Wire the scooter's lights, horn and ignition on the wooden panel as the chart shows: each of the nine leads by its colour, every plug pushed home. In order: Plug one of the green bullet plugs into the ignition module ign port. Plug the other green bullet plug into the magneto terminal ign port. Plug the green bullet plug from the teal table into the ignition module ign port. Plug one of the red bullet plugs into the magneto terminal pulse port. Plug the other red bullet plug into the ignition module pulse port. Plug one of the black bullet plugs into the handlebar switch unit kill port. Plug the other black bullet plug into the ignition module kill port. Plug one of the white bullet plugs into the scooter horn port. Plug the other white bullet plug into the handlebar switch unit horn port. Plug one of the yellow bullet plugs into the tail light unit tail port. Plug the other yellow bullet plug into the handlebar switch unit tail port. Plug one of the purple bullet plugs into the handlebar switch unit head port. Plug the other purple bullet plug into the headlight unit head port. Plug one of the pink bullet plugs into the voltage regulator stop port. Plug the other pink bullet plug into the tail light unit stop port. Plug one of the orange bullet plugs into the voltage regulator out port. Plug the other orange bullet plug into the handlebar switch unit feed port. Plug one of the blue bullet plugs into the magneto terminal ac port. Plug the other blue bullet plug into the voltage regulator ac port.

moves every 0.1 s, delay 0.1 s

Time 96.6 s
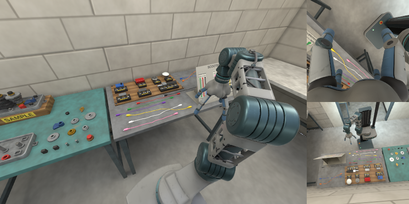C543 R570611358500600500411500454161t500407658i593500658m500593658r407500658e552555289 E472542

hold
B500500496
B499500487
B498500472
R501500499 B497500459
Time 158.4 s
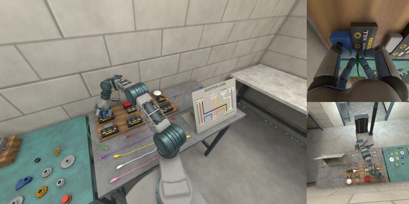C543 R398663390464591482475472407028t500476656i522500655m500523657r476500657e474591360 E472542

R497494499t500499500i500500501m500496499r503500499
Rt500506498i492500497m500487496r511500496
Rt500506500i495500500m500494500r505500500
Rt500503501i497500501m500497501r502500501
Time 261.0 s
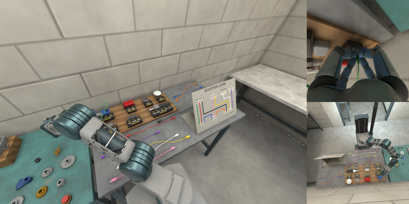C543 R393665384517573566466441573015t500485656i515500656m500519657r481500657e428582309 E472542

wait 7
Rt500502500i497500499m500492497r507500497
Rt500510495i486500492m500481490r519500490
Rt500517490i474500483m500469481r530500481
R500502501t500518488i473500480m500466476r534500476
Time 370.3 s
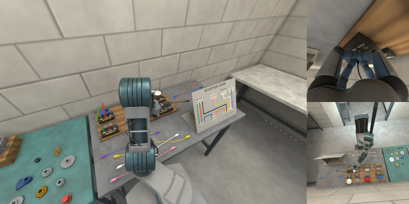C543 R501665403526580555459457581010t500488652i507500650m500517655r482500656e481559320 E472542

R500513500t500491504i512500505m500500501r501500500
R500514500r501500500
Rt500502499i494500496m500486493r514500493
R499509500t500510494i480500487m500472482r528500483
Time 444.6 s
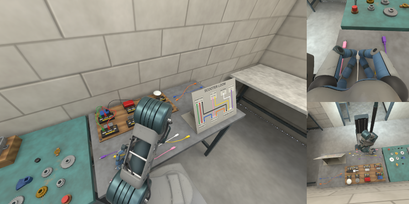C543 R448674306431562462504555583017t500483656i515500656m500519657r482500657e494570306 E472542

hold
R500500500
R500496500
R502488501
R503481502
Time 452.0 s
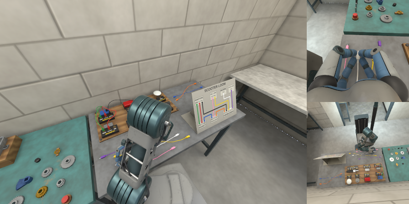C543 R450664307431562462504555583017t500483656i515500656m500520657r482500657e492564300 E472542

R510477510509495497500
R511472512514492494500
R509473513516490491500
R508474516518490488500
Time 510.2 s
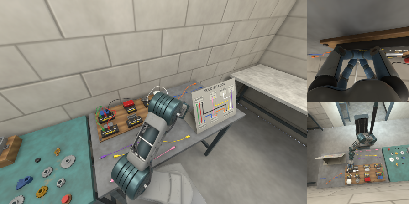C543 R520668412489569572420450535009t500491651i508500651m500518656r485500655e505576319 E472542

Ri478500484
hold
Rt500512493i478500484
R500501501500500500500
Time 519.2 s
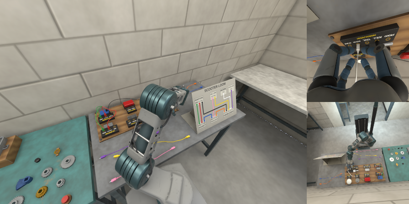C543 R521652406490582556420460545033t500474658i526500658m500526658r474500658e497564315 E472542

hold
hold
hold
R498482498501503500500t500495500i506500500m500506500r495500500
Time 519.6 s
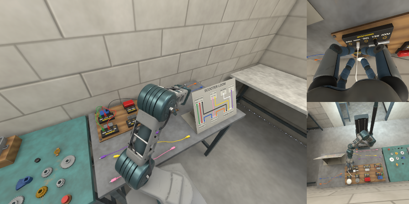C543 R521650404490582556420460545033t500474658i526500658m500526658r474500658e497564314 E472542

R494464494503507499500
R487453485505514501500r495500500
R479452477506519503500
R472456470505519507500
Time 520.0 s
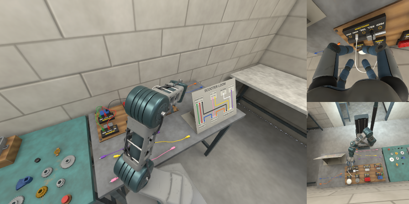C543 R516633399499578562430455556044t500469658i531500658m500531658r469500658e486558299 E472542

R468463465503518512500
R465471461500516516500
R463478458497513519500e483498456
R462485458493509521500
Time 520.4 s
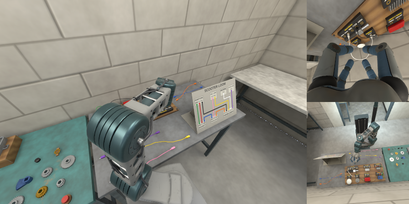C543 R501619383498577564456442569044t500469658i532500658m500532658r469500658e475555278 E472542

R464489459491507521500
R465495462488505521500
R466499463487503521500
R469502465485501521500
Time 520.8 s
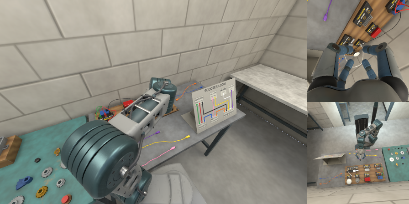C543 R486616366479582553480443580044t500469658i532500658m500532658r469500658e471555270 E472542

R470504467484501520500e500500516
R471507468482500519500e501500520
R472510470481500518500
R474512470480500517500
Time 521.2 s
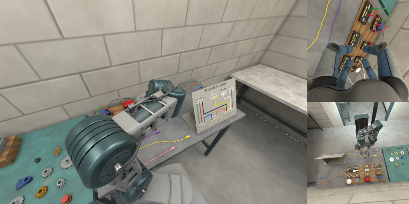C543 R473619352458584534495460592044t500469658i532500658m500532658r469500658e471555275 E472542

R474514471480500516500
R474516472479501514500
R475519473478502513500
R475522474478503511500
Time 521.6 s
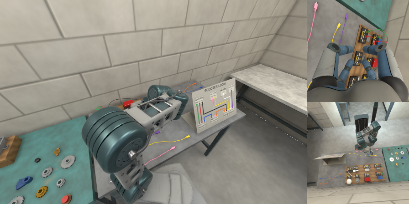C543 R461625340441580512503488599044t500469658i532500658m500532658r469500658e476555280 E472542

R476525475477504510500
R477528475477505508500
R479532477478507506500
R480537479478509503500
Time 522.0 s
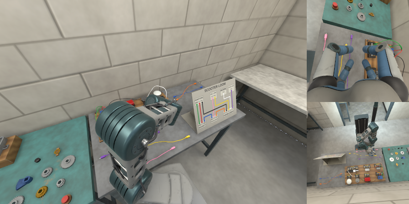C543 R451637329432573492511522597044t500469658i532500658m500532658r469500658e481556285 E472542

R482542480479510501500
R486547485480512499500e514509519
R489550488483513498500e515513523
R494544492490509498500
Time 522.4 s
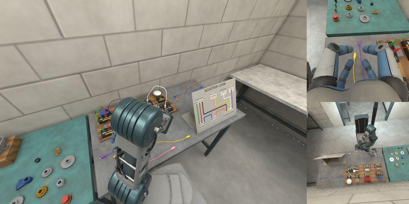C543 R444657322428568482525549583044t500469658i532500658m500532658r469500658e487560294 E472542

R498533497496504498500
R500518499
hold
hold
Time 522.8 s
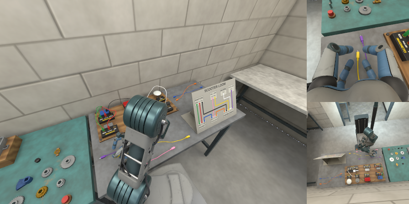C543 R444666321429568482529552580044t500469658i532500658m500532658r469500658e489563300 E472542

hold
hold
hold
R497506500499501502500t500506500i495500500m500494500r505500500
R493512499499501505500
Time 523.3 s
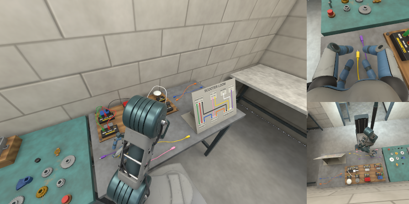C543 R444666321429568482529552581044t500469658i532500658m500532658r469500658e489564301 E472542

R492514499499500506500i495500500r505500500
R493514499499500505500t500504498i495500498m500495498r505500498
R496512499499500503500t500500499i498500500m500499500r502500500
R498509500t500499500
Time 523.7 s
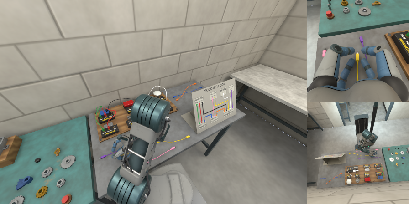C543 R440672320424562481525555579030t500476657i526500657m500525657r475500657e494569309 E472542

R500505500
R500503500
hold
R500502500
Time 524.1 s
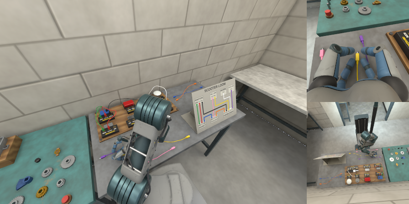C543 R440674320423561481525556579031t500474657i526500658m500524657r476500657e494570310 E472542

Rt500506500i495500500m500496500r504500500
Rt500510500
Rt500505500i495500500m500496501r504500501
Rt500505500i494500500m500496501r504500501
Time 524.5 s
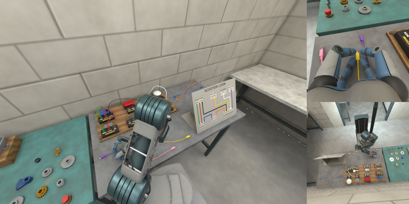C543 R440674320424562481525556579020t500482658i521500658m500521657r480500657e494570310 E472542

Ri495500500m500501500r499500500
Rt500503499i497500498m500497498r503500498
Ri498500497m500496497r504500497
Rt500503499i497500498m500494498r506500498
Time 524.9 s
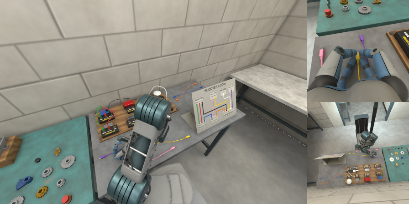C543 R440674320424562481525556579016t500485657i516500656m500520657r481500657e494570310 E472542

hold
hold
Rr505500498
hold
hold
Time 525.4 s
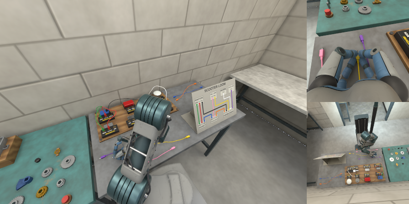C543 R440674320424562481525556579013t500487656i514500655m500519657r481500657e494570310 E472542

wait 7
R500501500
hold
R500502500
R500502500
R500502500
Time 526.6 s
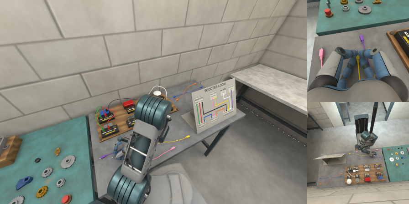C543 R440674320423561481525556579013t500487656i514500655m500519657r482500657e494571310 E472542

R500500500
R500496500
R501489500
R503482501
R505478501
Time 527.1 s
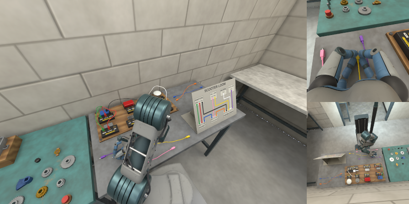C543 R441671320424562481525556579013t500487656i514500655m500519657r481500657e493568307 E472542

R505477501
R503485500
hold
hold
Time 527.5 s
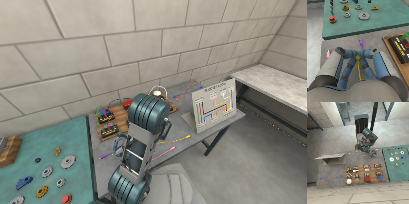C543 R442664321424562481525555579013t500487656i514500655m500519657r481500657e491564303 E472542

hold
R505489509505499498500
R510478517510497496500
R512475520513494492500
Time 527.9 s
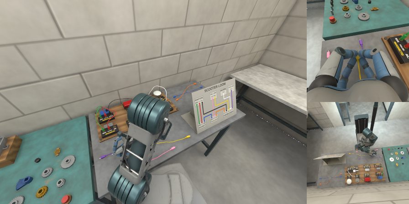C543 R444661323425564483526551582013t500487656i514500655m500519657r481500657e489561299 E472542

R510477520515491489500
R508476521517490487500
R508475524518491486500
R508475528519493486500
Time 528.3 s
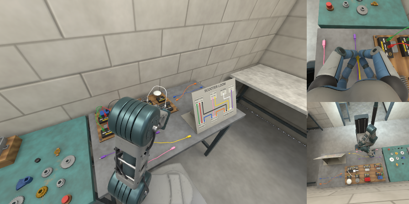C543 R448651332439579491521527594013t500487656i514500655m500519657r481500657e480556286 E472542

R507476532518493486500
R507477536518493485500
R507478540517492484500
R510480544516492484500
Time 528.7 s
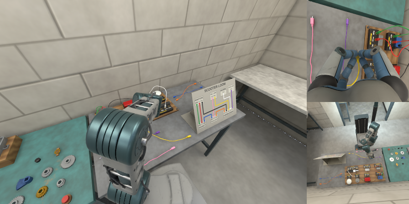C543 R452641347458590508513498599013t500487656i514500655m500519657r481500657e476555279 E472542

R515482549515492484500
R524483550512492485500
R530481549508493488500
R525477550505495492500
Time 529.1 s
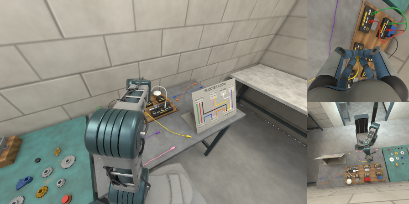C543 R461633367476595521498478598013t500487656i514500655m500519657r481500657e476556287 E472542

R515474552504497495500
R500473553504499497500e503511543
R488475553504501498500
R480483554506502498500
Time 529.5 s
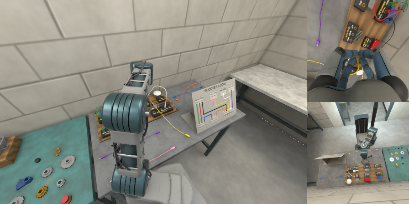C543 R465622389482595525493474596013t500487656i514500655m500519657r481500657e477560305 E472542

R476494555508502497500
R478514548512500493500
R483534537515499488500
R488550521516497483500
